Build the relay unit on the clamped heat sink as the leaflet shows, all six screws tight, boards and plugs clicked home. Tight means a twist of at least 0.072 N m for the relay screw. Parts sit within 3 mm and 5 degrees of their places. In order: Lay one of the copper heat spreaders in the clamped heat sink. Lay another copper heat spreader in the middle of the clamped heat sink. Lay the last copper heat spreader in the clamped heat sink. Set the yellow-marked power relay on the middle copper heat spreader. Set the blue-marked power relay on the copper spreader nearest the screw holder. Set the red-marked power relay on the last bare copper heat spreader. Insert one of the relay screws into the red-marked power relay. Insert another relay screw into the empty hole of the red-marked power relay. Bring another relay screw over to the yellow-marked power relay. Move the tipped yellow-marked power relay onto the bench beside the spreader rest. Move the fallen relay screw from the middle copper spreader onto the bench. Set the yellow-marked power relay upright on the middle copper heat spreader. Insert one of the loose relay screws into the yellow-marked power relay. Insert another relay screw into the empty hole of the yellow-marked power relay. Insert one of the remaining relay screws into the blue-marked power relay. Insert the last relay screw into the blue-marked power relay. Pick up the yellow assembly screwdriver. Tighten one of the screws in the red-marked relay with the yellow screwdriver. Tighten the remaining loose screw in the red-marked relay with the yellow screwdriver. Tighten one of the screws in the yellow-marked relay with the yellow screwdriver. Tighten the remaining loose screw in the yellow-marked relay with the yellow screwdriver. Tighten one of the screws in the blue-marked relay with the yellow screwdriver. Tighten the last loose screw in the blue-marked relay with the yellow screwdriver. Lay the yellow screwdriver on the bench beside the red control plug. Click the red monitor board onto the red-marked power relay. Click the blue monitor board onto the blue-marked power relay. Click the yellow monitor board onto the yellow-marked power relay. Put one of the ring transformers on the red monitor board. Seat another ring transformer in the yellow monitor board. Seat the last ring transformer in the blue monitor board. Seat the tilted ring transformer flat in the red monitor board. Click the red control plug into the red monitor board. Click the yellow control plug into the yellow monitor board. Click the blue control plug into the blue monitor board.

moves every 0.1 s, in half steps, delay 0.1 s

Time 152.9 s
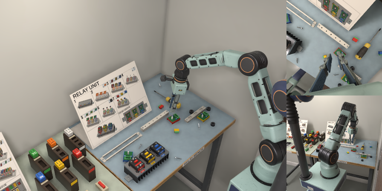C540 R549815598489599499497500600022e616708546

R487510597508566530500
R488510593514562533500
R487510589518560532500
R486510591521562530500
R486510591525562527500
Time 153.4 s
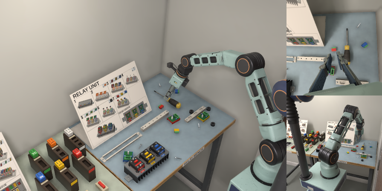C540 R545817624469593520554500584022e616712551

R488512591530562524500
R487512589531562520500
R489514589531560516500
R489522589534558513500
R487530587535554509500
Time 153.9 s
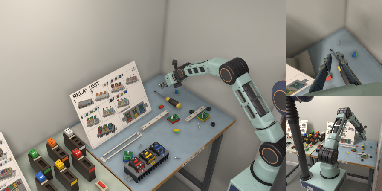C540 R542821649474577558591500541022e596719545

R484532562526534505500
R487536536514514501500
R499528516
R501516504502502500500
hold
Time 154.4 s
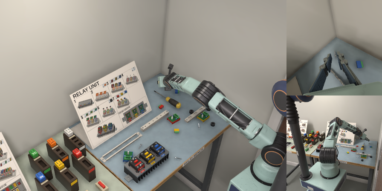C540 R539829664489565575599500515022e574743538

hold
hold
R500500500
hold
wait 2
R498516512500498500500
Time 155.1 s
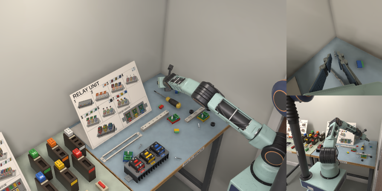C540 R539829664489564576599500515022e573744538

R495532524500496500500
R497542528
R497536526500498500500
R498530520
R499524514
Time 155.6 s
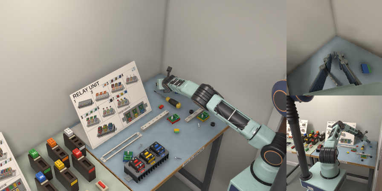C540 R538837670487564575599500517022e575751544

R499512506
hold
hold
hold
R502506500500500500490
R502506502500500500490
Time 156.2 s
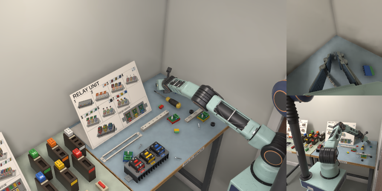C540 R538839671487564576599500517022e575754545

R500506500500500500490
R500506500500500500495
hold
R500504500498500500500
hold
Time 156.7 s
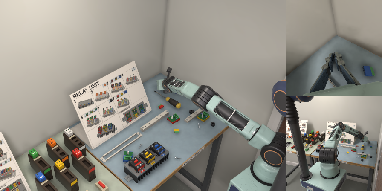C540 R538839671487564576599500517008e575754545

hold
R498484489496500499500
R495466475492500498500
R488458447484500497500
R483468417476498495500
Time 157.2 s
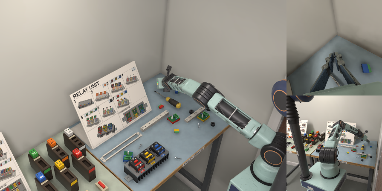C540 R537835667487567573599500517008e576750544

R480476402471498494500
R481482399469498494500
R479484398469500494500
R477484396467500494500
R477482398467498494500
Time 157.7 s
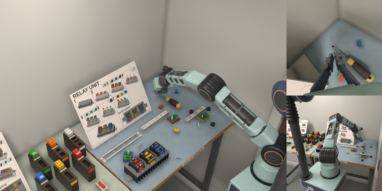C540 R532829641490584553598500519008e578732537

R479482396466498495500
R480484394467498494500
R478484392467498494500
R478484394467498494500
R480482394467500494500
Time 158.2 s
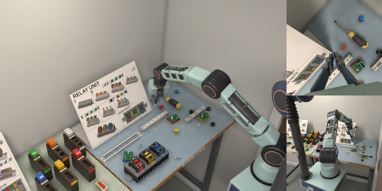C540 R527824613494596526598501521008e581723531

R478482394467498492500
R477484396469498492500
R477484396469498494500
R478482394467498494500
R479482396467500494500
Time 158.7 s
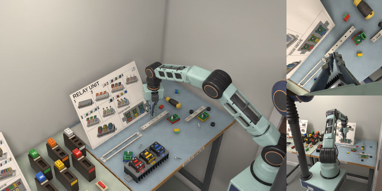C540 R521819584500600498597500522008e581721528

R480482394467500492500
R480482394467498492500
R479482398469498494500
R477482396469498494500
R479484396469498492500
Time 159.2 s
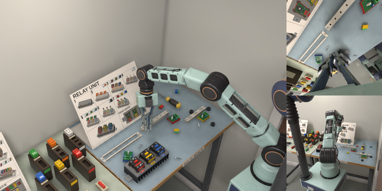C540 R516814556507595470597500524008e578723527

R479486400469498492500
R481490407471498492500
R487504430476500495500
R492516458484500497500
R497514483
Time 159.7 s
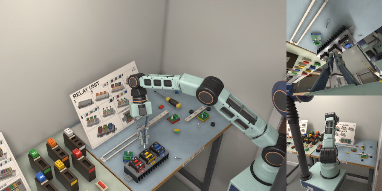C540 R512812533514584448597500525008e575728526

hold
R500500498
hold
hold
hold
R498508502495500503500
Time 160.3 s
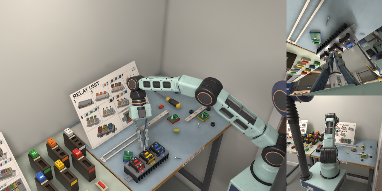C540 R511813532514583447597500525008e574730527

R496514501493500505500
R498516502
R500512500
hold
hold
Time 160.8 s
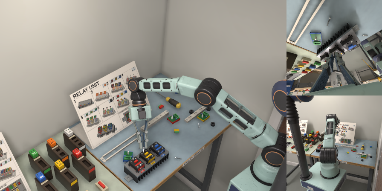C540 R511817532512582444597503525008e573732528

R500500500
hold
R500502500
R500508500
R500514502
R500512502
hold
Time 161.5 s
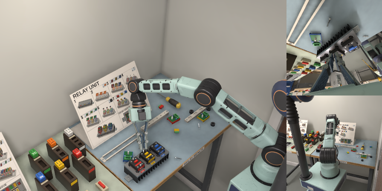C540 R511819532512582444597502525008e573732529

hold
hold
R500500500500500500514
hold
hold
hold
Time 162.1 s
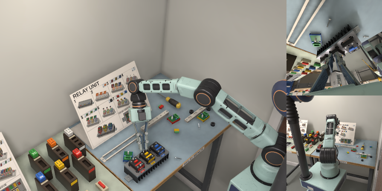C540 R511819532512582444597502525015e573733529

hold
hold
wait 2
R500476500e502490492
R502454502502496500500e504482489
R502458511511478504500e499486482
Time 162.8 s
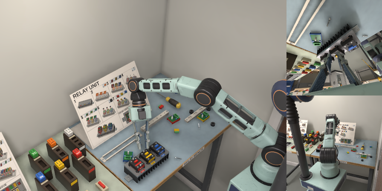C540 R511815532513582444597502525022e573732528

R502478521523458508500
R503496525528446514500
R504506529529442518500
R504510533529440520500
R502512533528440524500
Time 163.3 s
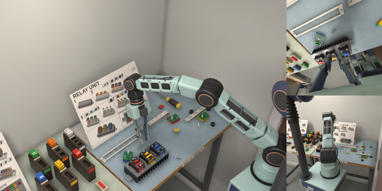C540 R512812538520594471577504564022e573726521

R502514531525442527500
R504512529521442530500
R503512529516440532500
R502512531514440533500
R502512531510440534500
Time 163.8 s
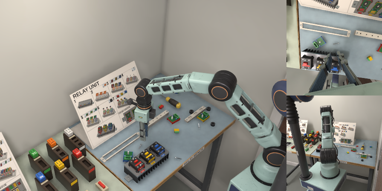C540 R512816547501600497529503596022e582711515

R500512531505442536500
R500512531501442537500
R503512529497440536500
R503512527493440535500
R503514529489440535500
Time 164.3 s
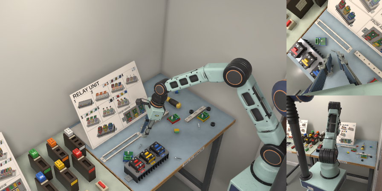C540 R513819554471595491474501597022e597704526

R501514527483442533500
R501512527479440533500
R503512527476440530500
R503512525474442528500
R502516521473442525500
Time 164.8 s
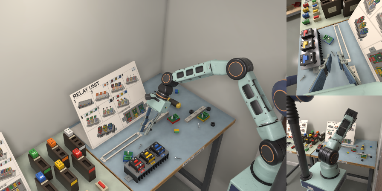C540 R513822562460580455426501568022e609721555

R501522516474448519500
R500532502479462512500
R496536487489478506500
R497524485
R497508493
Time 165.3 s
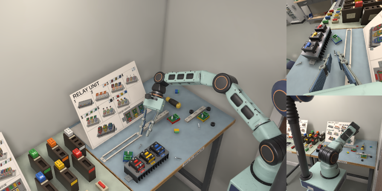C540 R513829563471564429408500538022e601751567

R500500500500500500500
hold
hold
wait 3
R498500502
hold
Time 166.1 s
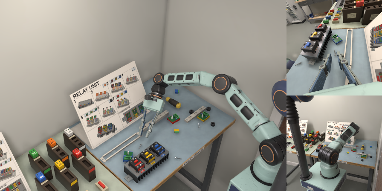C540 R513829563471564429407500538022e601752567

hold
hold
R494514487500502500500
R488530475500504500500
R486538469
R487536473
